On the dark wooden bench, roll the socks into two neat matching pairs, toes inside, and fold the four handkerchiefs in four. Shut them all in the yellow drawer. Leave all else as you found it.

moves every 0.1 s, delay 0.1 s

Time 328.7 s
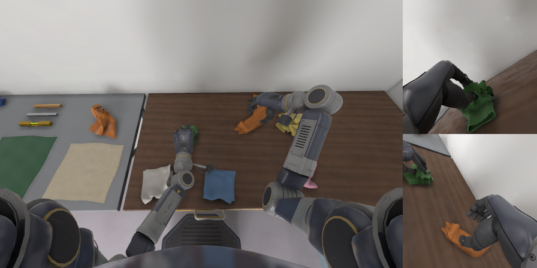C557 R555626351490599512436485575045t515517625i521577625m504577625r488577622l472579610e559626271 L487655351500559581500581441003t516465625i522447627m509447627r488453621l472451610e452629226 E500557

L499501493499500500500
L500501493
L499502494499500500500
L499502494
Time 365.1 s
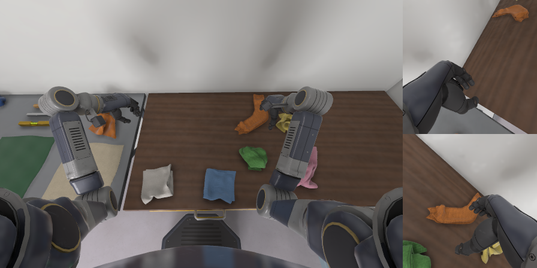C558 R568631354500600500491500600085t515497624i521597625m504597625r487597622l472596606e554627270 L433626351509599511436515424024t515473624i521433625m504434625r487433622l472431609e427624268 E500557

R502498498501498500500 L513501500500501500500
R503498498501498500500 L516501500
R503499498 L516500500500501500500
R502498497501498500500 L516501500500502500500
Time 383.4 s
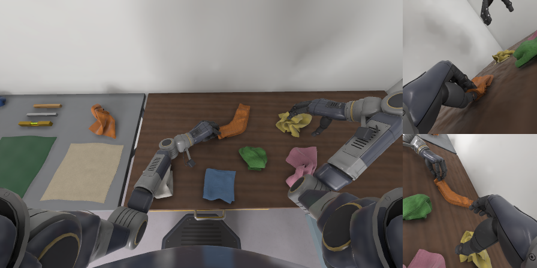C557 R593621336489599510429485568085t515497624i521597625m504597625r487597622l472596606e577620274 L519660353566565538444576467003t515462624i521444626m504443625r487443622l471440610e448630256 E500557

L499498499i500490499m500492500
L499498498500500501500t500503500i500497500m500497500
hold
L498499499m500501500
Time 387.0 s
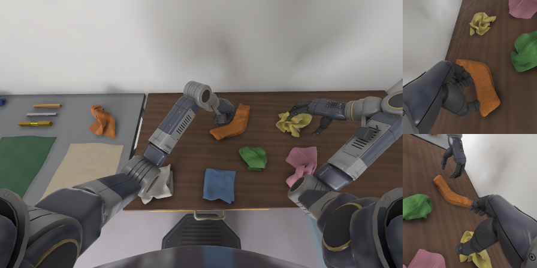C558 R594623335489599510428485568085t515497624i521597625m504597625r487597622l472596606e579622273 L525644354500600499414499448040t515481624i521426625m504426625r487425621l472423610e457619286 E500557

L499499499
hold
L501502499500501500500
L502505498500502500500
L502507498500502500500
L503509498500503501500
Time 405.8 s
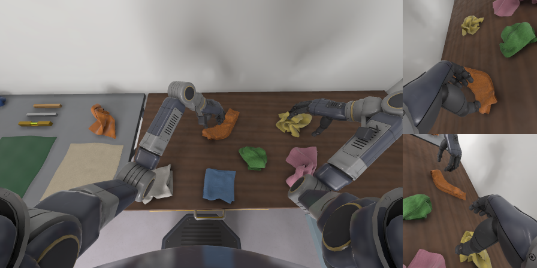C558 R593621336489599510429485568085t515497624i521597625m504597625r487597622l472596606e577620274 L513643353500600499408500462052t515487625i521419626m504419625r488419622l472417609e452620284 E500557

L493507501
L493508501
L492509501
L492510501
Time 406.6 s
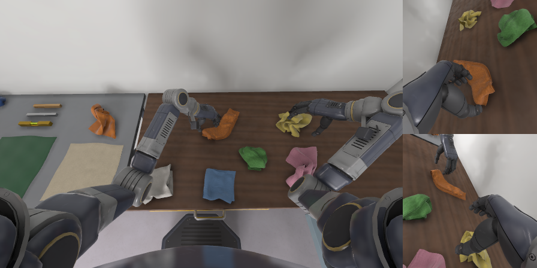C558 R593621336489599510429485568085t515497624i521597625m504597625r487597622l472596606e577620274 L508652355502600501407502463060t515491625i521415626m504416625r488415622l472413609e450622281 E500557

L498514499
L499514499500500499500
L500512499
L500510500
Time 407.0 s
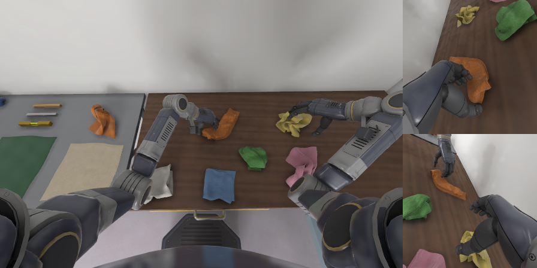C558 R593621336489599510429485568085t515497624i521597625m504597625r487597622l472596606e577620274 L507658355502600501407502463060t515491625i521415626m504416625r488415622l472413609e450623279 E500557

L501506500
L504502501
L507500502
L508499503
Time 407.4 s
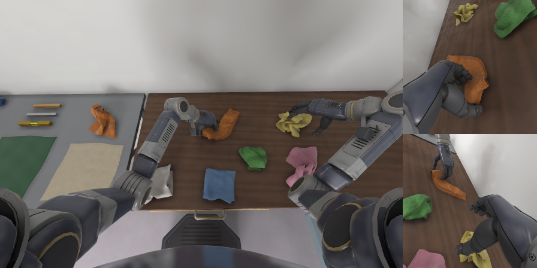C558 R593621336489599510429485568085t515497624i521597625m504597625r487597622l472596606e577620274 L509660356502600501407502463060t515491625i521415626m504416625r488415622l472413609e451622280 E500557

L508499502
L507500502
L506500502
L504500501
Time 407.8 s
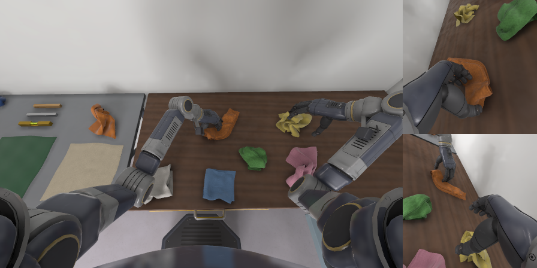C558 R593621336489599510429485568085t515497624i521597625m504597625r487597622l472596606e577620274 L513661357502600501407502463060t515491625i521415626m504416625r488415622l472413609e452621282 E500557

hold
L499500499
L499502499
L499503499
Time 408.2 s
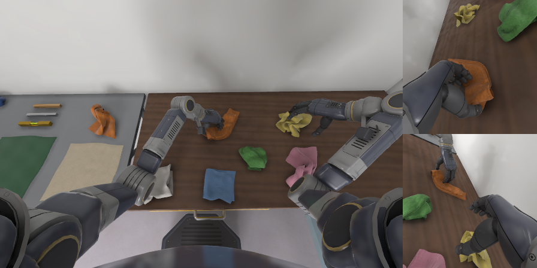C558 R593621336489599510429485568085t515497624i521597625m504597625r487597622l472596606e577620274 L513661357502600501407502463060t515491625i521415626m504416625r488415622l472413609e452621282 E500557

hold
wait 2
L499500499
L499501499
L499502499
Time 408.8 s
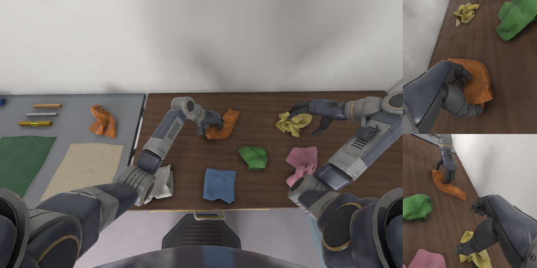C558 R593621336489599510429485568085t515497624i521597625m504597625r487597622l472596606e577620274 L513662357502600501407502463060t515491625i521415626m504416625r488415622l472413609e452621282 E500557

L499502499
hold
hold
L499502499i500500499
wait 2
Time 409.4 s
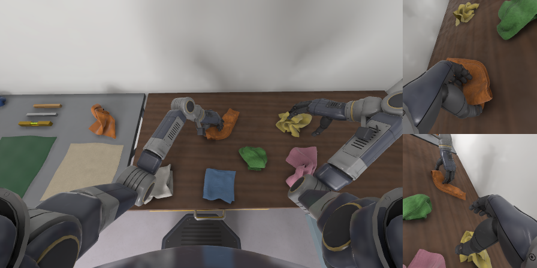C557 R593621336489599510429485568085t515497624i521597625m504597625r487597622l472596606e577620274 L513662358502600501407502463061t515491625i521415625m504416625r488415622l472413609e452621282 E500557

L499501499
Lt500499499i500501500
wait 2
Lt500499500i500500501
hold
L500501499t500507500i500492500m500491500r500492500l500493498
L501501499t500518500i500481499m500480499r500484500l500487495
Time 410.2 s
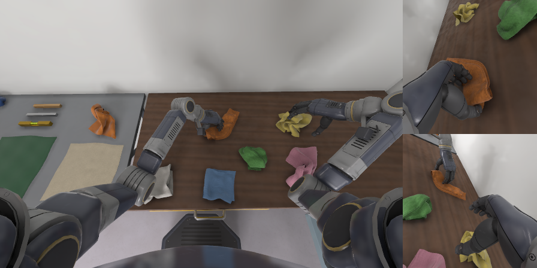C557 R593621336489599510429485568085t515497624i521597625m504597625r487597622l472596606e577620274 L514662358502600501407503463063t515492624i521414626m504414625r488413622l472411609e452621282 E500557

L502501500t500525497i500475496m501472498r500481500l500484493
L502501500t500522495i500480495m501476498
L501501500t501513495i500493498m501485498r500493499
L502500500t501500500i500503501
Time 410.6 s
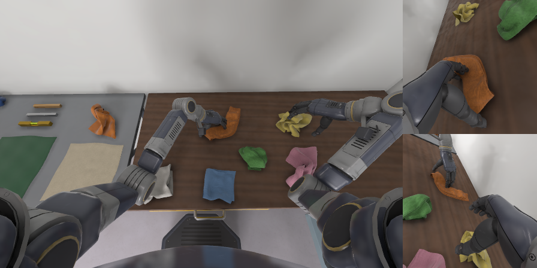C558 R593621336489599510429485568085t515497624i521597625m504597625r487597622l472596606e577620274 L515663358502600501407502463096t515519620i521388621m505384623r488394622l472396602e453620283 E500557

L502499500t500494503i500506503m500499500r500499500
L502500500t499493503m499503501
L502501500m499507501
L502500500t500498501i500502501m499509502
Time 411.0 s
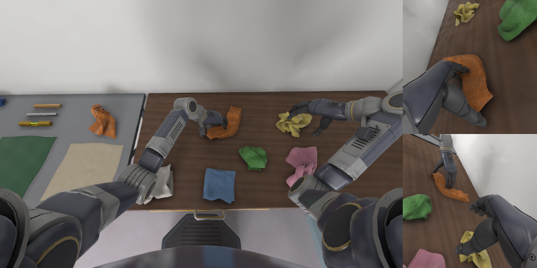C558 R593621336489599510429485568085t515497624i521597625m504597625r487597622l472596606e577620274 L516663358503600501407503463096t515512623i521394624m504385624r488393622l472395602e453620283 E500557

L502501500m500509501
L502501500m500508501
L501502500m500507501
L501502500m500506502
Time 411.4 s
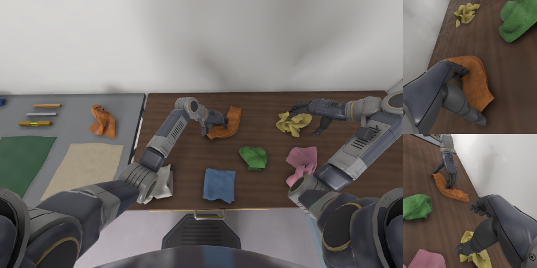C557 R593621336489599510429485568085t515497624i521597625m504597625r487597622l472596606e577620274 L517663359503600501407503463096t515512623i521395625m504393624r488393622l472395602e454619284 E500557

L501502500
L501502500
L501502500
L502502500i500499500
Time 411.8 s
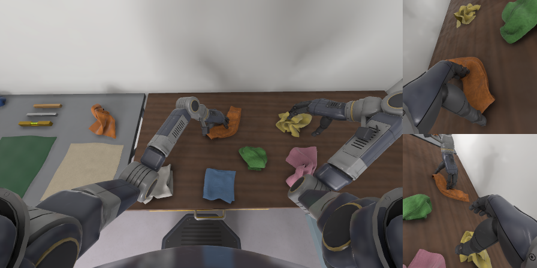C557 R593621336489599510429485568085t515497624i521597625m504597625r487597622l472596606e577620274 L518663360503600501407504463096t515512623i521395625m504397626r488393622l472395602e455619285 E500557

L501501499m499500501
Lm499499500
Lm499498500
L499502499m500497500
Lm500497500
Lm500497500
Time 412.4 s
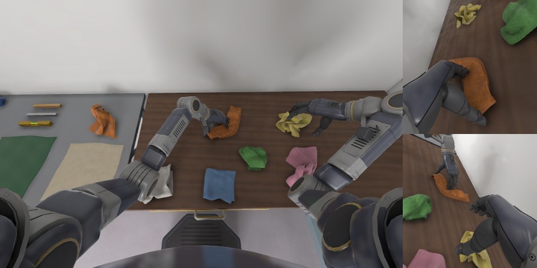C557 R593621336489599510429485568085t515497624i521597625m504597625r487597622l472596606e577620274 L519663360503600501407503463096t515512623i521396625m504394626r488393622l472395602e455619285 E500557

Li500498499
hold
Li500497499
hold
L499499499i500496499
L499497499m500499499
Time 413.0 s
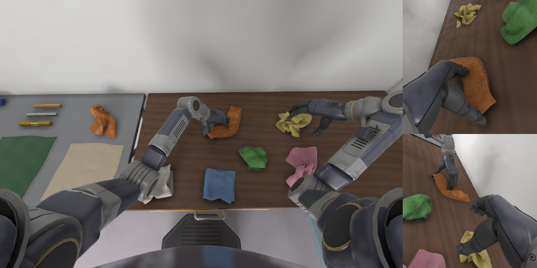C557 R593621336489599510429485568085t515497624i521597625m504597625r487597622l472596606e577620274 L519663360503600501407503463096t515512623i521394624m504393626r488393622l472395602e455619285 E500557

L499495499i500501500
L499493499
L499490499
L499487499m500501501
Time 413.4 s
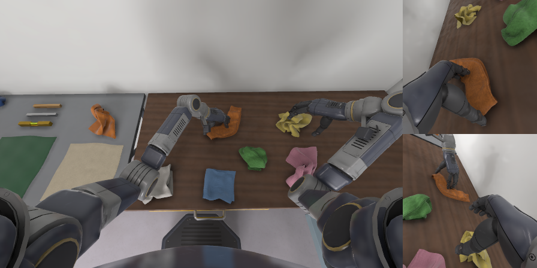C558 R593621336489599510429485568085t515497624i521597625m504597625r487597622l472596606e577620274 L519660359502600501407503463096t515512623i521399626m504393625r488393622l472395602e455618285 E500557

L499485499500500501500
L499484498499500503500
L498482498498500506500
L498481497497500508500
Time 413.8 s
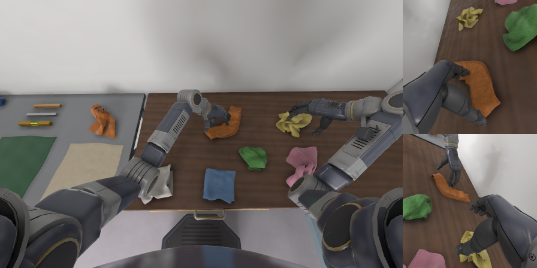C558 R593621336489599510429485568085t515497624i521597625m504597625r487597622l472596606e577620274 L518653359498600499407497463096t515512623i521399626m504394626r488393622l472395602e455617288 E500557

L497481495496500509500
L495481494497500508500
L495483495497500506500
L495486495497501505500
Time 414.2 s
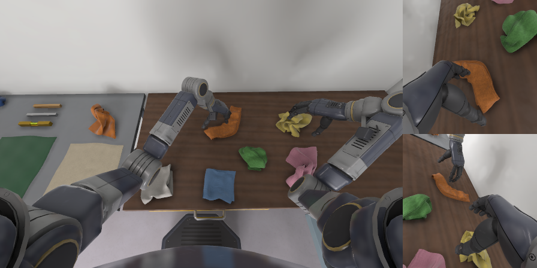C558 R594623335489599510428485568085t515497624i521597625m504597625r487597622l472596606e579622273 L518648355486599494408485463096t515512623i521399626m504394626r488393622l472395602e459615290 E500557

L496488495498501505500
L496491496499500504500
L497494498
hold
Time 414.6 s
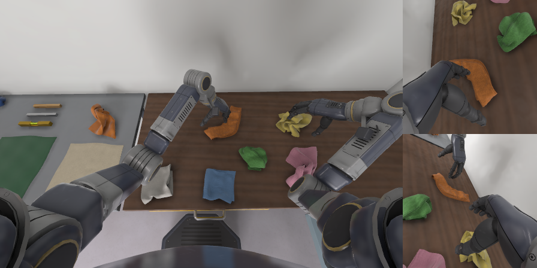C558 R593621336489599510429485568085t515497624i521597625m504597625r487597622l472596606e577620274 L515642356480598493409479465096t515512623i521399626m504394626r488393622l472395602e458611294 E500557

hold
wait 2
R497499500500498500500t500505500i500494500m500495500r500496500l500495502 L494498498t500496501i500502500m500505500r500505500l500503502
R496500501500497500500t500512500i500487500m500488500r500489500l500489503 L489496498500499499500t500489502i500509500m500512500r500512500l500509505
R495500502500497500500t500511500i500487500m500488500r500489500l500488502 L486495499501499498500t500487501r500511500
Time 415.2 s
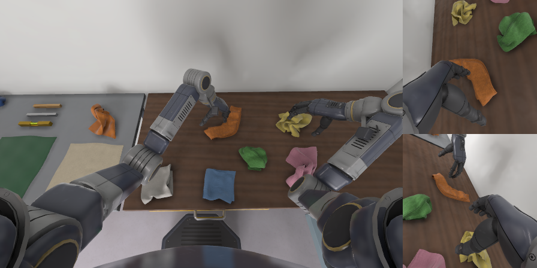C558 R592621336489599510427485567078t515500625i521593625m504594625r487595622l473592608e577620274 L513641356480598492409479464094t515509624i521402627m504397626r488397622l472397603e456612294 E500557

R494500502500496500500t500511500i500487500m500488500r500489500l500489500e503499499 L486494499t500488500i500506499m500511500r500511500l500509504
R493500501500496499500t500510500i500489500m500488500r500488500 L485494498501499498500t500491500i500507499m500511500r500511500l500510503
R494501501500496499500t500510500i500495500m500495500r500490500l500499499 L484494498t500490500i500509500m500512500r500511500l500510502
R493501502500496500500t500503500i500497500m500495500r500495500l500498500 L482494498500499498500t500489500i500510500m500512500r500512500l500513501
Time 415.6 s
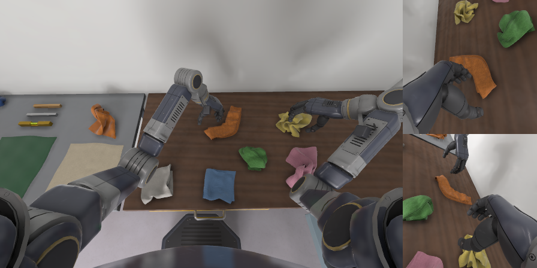C558 R590621337489599509424486563047t515514625i521576625m504577625r487579622l473579609e578620274 L508639355483598494409482463066t515494625i521413626m504413626r488413622l472411609e453614292 E500557

R492501503500495500500t500503500r500498500 L481494498501499498500t500491500i500511500m500511500r500511500l500507500
R490501504500494499500t500503500i500497500 L479493498501499498500t500492500i500504500m500506500r500505500l500505500
R489501503500494499500t501513498i500492499m500496499 L477492498501499498500t500498500i500505500m500504500r500503500l500503500
R489502503500494499500t500501500i501500500m500499500e503498501 L474492497501499498500t500497500
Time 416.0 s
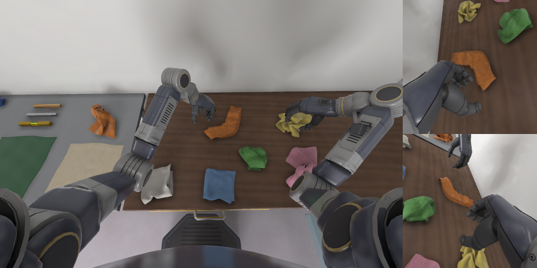C558 R587622339489599508419486557039t515519625i521573625m504574625r487575622l473577609e578619275 L499636355487599495409486461044t515483625i521423626m504424626r488424622l472421609e449616289 E500557

R488503504500493499500i500502500m500501500e505498499 L473492497501499497500t500495499i500506499m500503499
R486503504500493499500e506498500 L472491497501498497500t500498500i500501500m500500499
R484504504500492500500e506498500 L470491497501498497500m500499500
R483505505499492500500i500501500e507497500 L468490497501499497500
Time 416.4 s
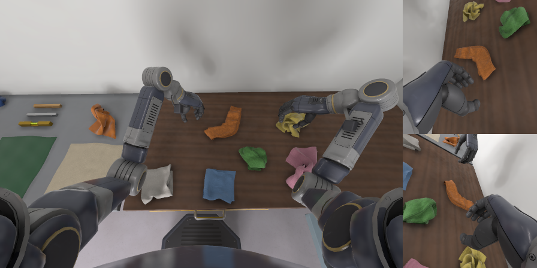C558 R581624341489599506413488548039t515520625i521574625m504574625r487575622l473577609e580619275 L488633355491600496409490459038t515480625i521427626m504426625r488425622l472423609e445618286 E500557

R483505505500492499500e507496501 L467490497501498497500
R481505505500491499500e507496501 L465491497501498497500
R480505505500491499500e507495503 L464491496502498496500
R479506505500490499500e505495504 L464491496502498496500
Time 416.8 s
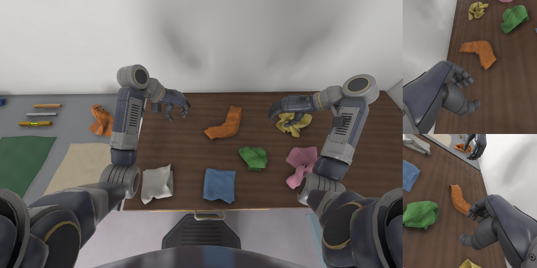C558 R574627344490599504407489536040t515519625i521574625m504575625r487575622l473577609e583617275 L473629354496600498410496456040t515481625i521426626m504425625r488425622l472423609e440619284 E500557

R478506505500490500500e502495507 L463491496501498497500
R477507506500490500500 L463491497502497497500
R476508506500489499500 L463492496503496496500
R475508505500488499500 L464492495502497496500
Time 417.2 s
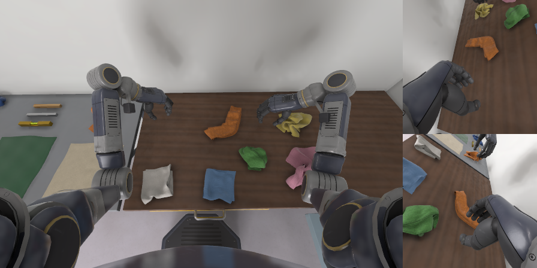C558 R564630347490600502403490521040t515519625i521574625m504575625r487575622l473577609e583615278 L457625353502600502412503453040t515481625i521426626m504425625r488425622l472423609e435620282 E500557

R474508504500489499500 L464492496502497496500
R474509505501490499500 L465492496502496496500
R474509505501490499500 L466493495502496497500
R475509504500490499500 L468494495502497497500
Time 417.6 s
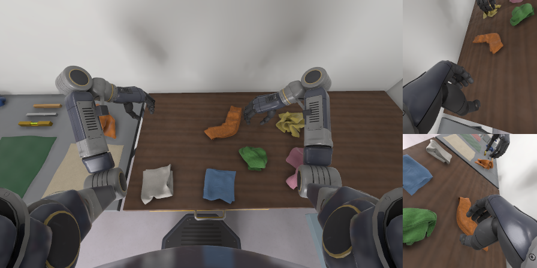C558 R553634350492600501400492504040t515519625i521574625m504575625r487575622l473577609e580614283 L442622351508600505415510448040t515481625i521426626m504425625r488425622l472423609e431619281 E500557

R475509503500490500500 L469494496502497497500
R476509503500491500500 L471494496502497497500
R477509503500492499500 L473495496502497497500
R478509503501493499500 L475496496502497497500
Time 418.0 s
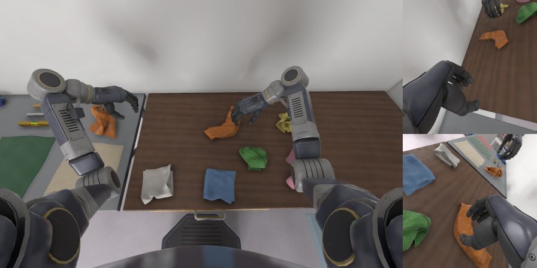C558 R542638352493600499401493489040t515519625i521574625m504575625r487575622l473577609e576612287 L429619350513599509418516444040t515481625i521426626m504425625r488425622l472423609e426618281 E500557

R479508503501493500500 L477496496502498498500
R481507502500493500500 L480495496502498498500e487496498
R483506502500494500500 L481496496501498498500e484496495
R484506502500495500500 L482497496501498499500e484496494
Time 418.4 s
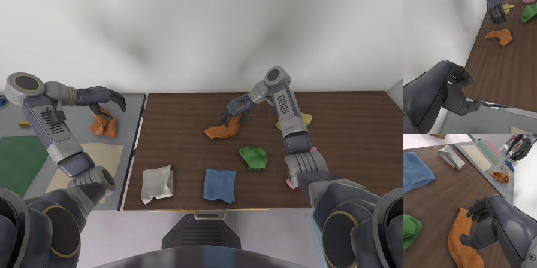C558 R533642353494600498402494479040t515519625i521574625m504575625r487575622l473577609e573610291 L419618349516598512421520442040t515481625i521426626m504425625r488425622l472423609e421617279 E500557

R485506501501495499500 L484497497501498499500e485496495
R486505501501495499500 L485497497501498498500e489497497
R487505501500496500500 L486497497501499498500e492497499
R488505501500496500500 L488498497501499499500e493497499
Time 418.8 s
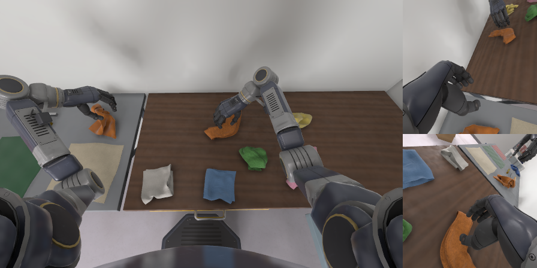C558 R527645354495600499404495471040t515519625i521574625m504575625r487575622l473577609e570609294 L412617348518597514423523440040t515481625i521426626m504425625r488425622l472423609e416615278 E500557

R489504501500496500500 L489498498501499499500e493497497
R493502500 L494498498
hold
L501499499
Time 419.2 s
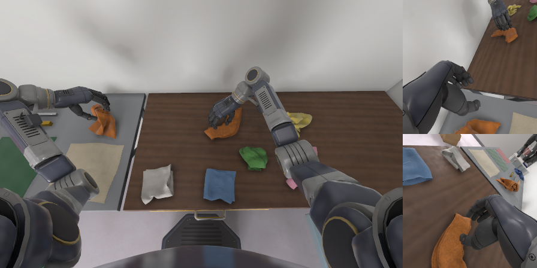C558 R523647355495600498406495467040t515519625i521574625m504575625r487575622l473577609e568608296 L408616348520597515424525440040t515481625i521426626m504425625r488425622l472423609e414615277 E500557

hold
hold
hold
R501499499 L502500499
R502500499
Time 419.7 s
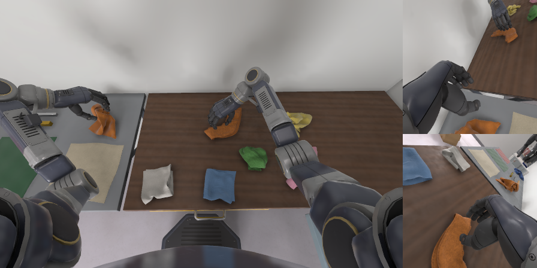C558 R523647355495600498406495467040t515519625i521574625m504575625r487575622l473577609e568608296 L408616348519597515424525440040t515481625i521426626m504425625r488425622l472423609e414615277 E500557

L502499499
hold
hold
hold
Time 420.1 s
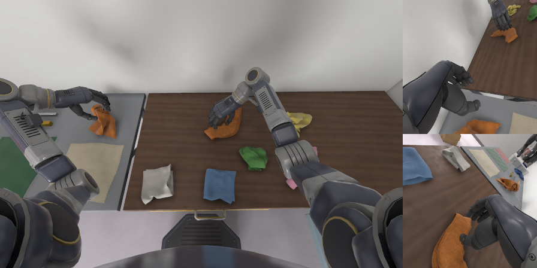C558 R523647355495600498406495467040t515519625i521574625m504575625r487575622l473577609e568608296 L408616348519597515424525440040t515481625i521426626m504425625r488425622l472423609e414615277 E500557

R501502499
R501506498
R501508498
R501509499
R501511499
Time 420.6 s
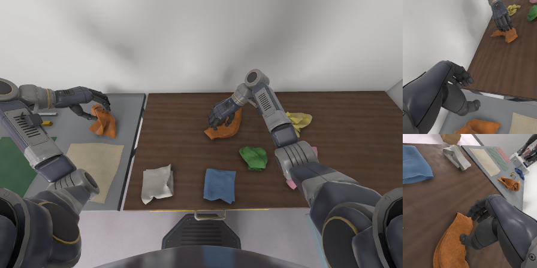C558 R523650355495600498406495467040t515519625i521574625m504575625r487575622l473577609e568608295 L408616348519597515424525440040t515481625i521426626m504425625r488425622l472423609e414615277 E500557

R500512499501500500500
R500512499
R501512498
R501511499
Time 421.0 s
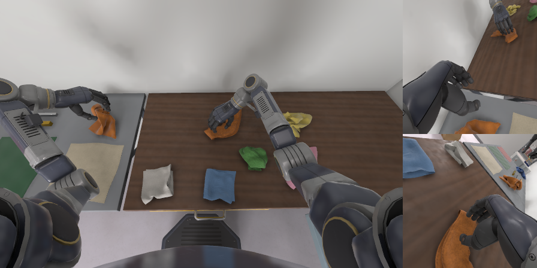C558 R523655355495600499406495467040t515519625i521574625m504575625r487575622l473577609e567609294 L408616348519597515424525440040t515481625i521426626m504425625r488425622l472423609e414615277 E500557

R501510499
R501509499
R501507499
R500505499
